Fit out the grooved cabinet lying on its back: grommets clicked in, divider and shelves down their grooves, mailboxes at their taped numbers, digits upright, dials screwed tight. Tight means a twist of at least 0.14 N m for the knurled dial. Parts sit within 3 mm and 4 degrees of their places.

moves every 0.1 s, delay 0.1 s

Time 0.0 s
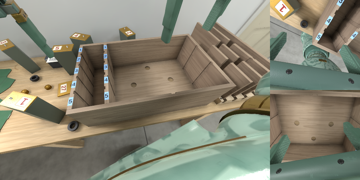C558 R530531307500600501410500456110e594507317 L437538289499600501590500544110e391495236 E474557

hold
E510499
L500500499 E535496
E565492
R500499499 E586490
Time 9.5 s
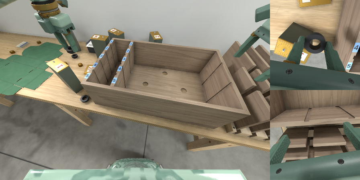C555 R596558314500600500505500600110e633527257 L431563347499600500593501463041e392524287 E500554

L556499495
L555499494
L555499494
L554499495
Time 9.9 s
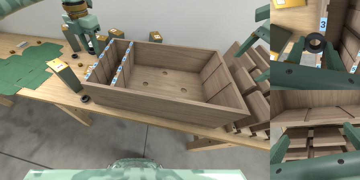C555 R596558314500600500505500600110e633527257 L455563345499600500593501463041e404521294 E500554

L556500495
L556500494
L555499494500500499500e542500511
L554500494
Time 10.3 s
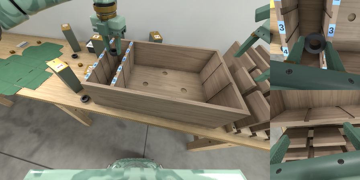C555 R596558314500600500505500600110e633527257 L479563343499600500593501463041e420518300 E500554

L554505494
L553511495
L549521495
L541532496
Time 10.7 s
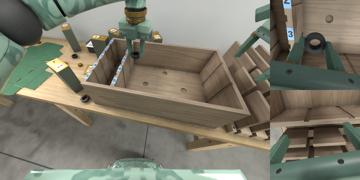C555 R596558314500600500505500600110e633527257 L502566341500600500593500463041e440519303 E500554

L530541498
L520548498
L511551499
L504549499
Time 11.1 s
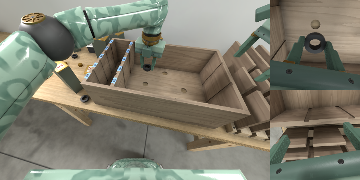C555 R596558314500600500505500600110e633527257 L514585340500600500593500463041e452529304 E500554

L500540500
L499528500
L499514499
L499504499
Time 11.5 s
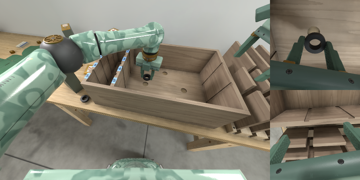C555 R596558314500600500505500600110e633527257 L515600340500600500593500463041e453540304 E500554

hold
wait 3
L499499500
hold
hold
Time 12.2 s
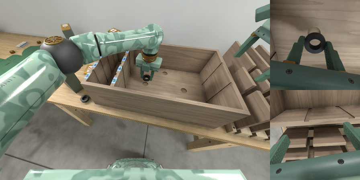C555 R596558314500600500505500600110e633527257 L515600341500600500593500463041e453541304 E500554

hold
L499509499
L499519499
L499521499
L499517499501500500500
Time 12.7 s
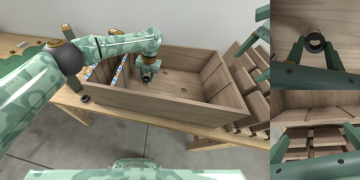C555 R596558314500600500505500600110e633527257 L514605341500600500593500463041e453543304 E500554

L499512499
L499508499
L500507500
L500507500
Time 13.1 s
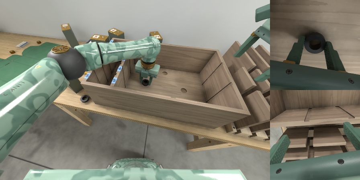C555 R596558314500600500505500600110e633527257 L514610340500600501593501463041e453546303 E500554

L500507499
L500507499
L499509499
L499511499
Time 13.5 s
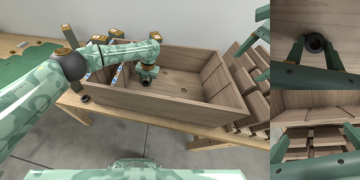C555 R596558314500600500505500600110e633527257 L514613341500600501593500463041e453548303 E500554

L499512499
hold
hold
hold
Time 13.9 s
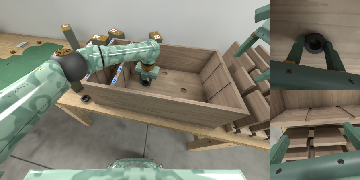C555 R596558314500600500505500600110e633527257 L514613341500600502593500463041e453548304 E500554

L499507499
L499503499
L499500499
L499497499
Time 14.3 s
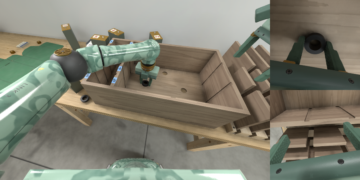C555 R596558314500600500505500600110e633527257 L514613341500600501593500463040e453548303 E500554

L499496499
hold
hold
L499496499500500500518
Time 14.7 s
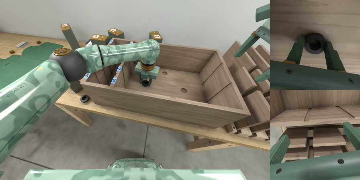C555 R596558314500600500505500600110e633527256 L514613340500600501593500463040e453548303 E500554

hold
hold
hold
hold
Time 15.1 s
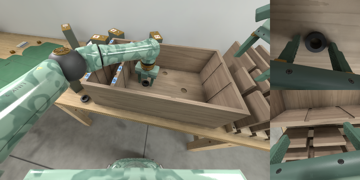C555 R596558314500600500505500600110e633527257 L514612340500600501593500463058e453548303 E500554

hold
L500485499
L500470499
L500457499
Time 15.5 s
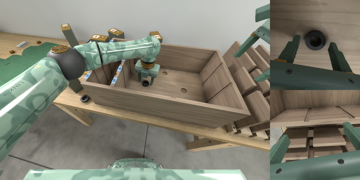C555 R596558314500600500505500600110e633527257 L514608340500600501593500463058e452546303 E500554

L500451500
L500448500
L500447499
L498447499
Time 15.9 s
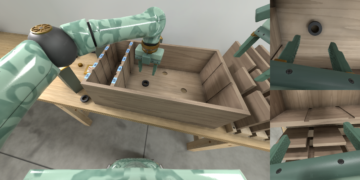C555 R596558314500600500505500600110e633527257 L514587341500600501593500463058e451534304 E500554

L494449497
L478464493501501499500
L462478489503502498500
L452490486505503498500
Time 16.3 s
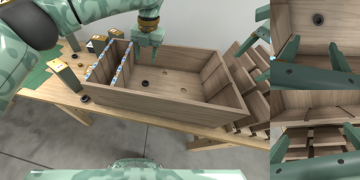C555 R596558314500600500505500600110e633527257 L508568338501600503593500462058e447522303 E500554

L449497485505503498500
L449500484504503498500
L449501484504503498500
L449501484504504498500
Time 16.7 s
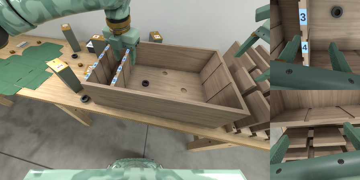C555 R596558314500600500505500600110e633527257 L487567332505599511591500458058e421521301 E500554

L448500484504504497500
L448500484504503497500
L449501484504503498500
L449501484505503498500
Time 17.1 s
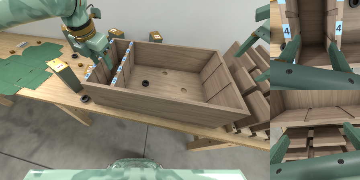C555 R596558314500600500505500600110e633527257 L465566325510598517588499453058e397524290 E500554

L449500484505503498500
L449500484504503498500
L450503485504503498500
L457516488504503498500
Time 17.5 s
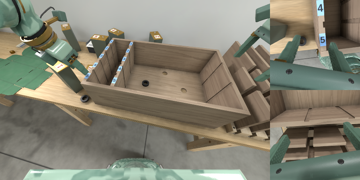C555 R596558314500600500505500600110e633527257 L441567317515596525586500448058e373531267 E500554

L468531490503502499500
L482543494
L494546498
L500541500
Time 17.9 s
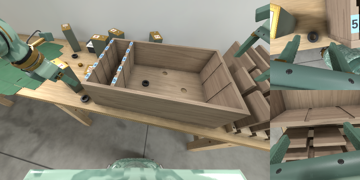C555 R596558314500600500505500600110e633527257 L432581314517595527585500447058e368537256 E500554

L500529500
L500516499
hold
L500500499
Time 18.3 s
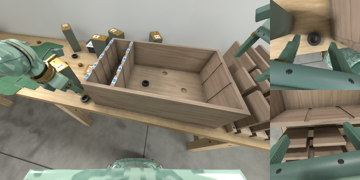C555 R596558314500600500505500600110e633527257 L433591315517595527585500447058e367541255 E500554

hold
hold
Le499495499
Le500490501
L500499500e500488501
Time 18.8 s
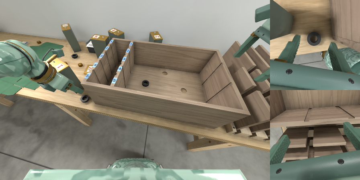C555 R596558314500600500505500600110e633527257 L432592314517595527585500447058e367541255 E500554

Le500489500
Le501488501
hold
Le500494500
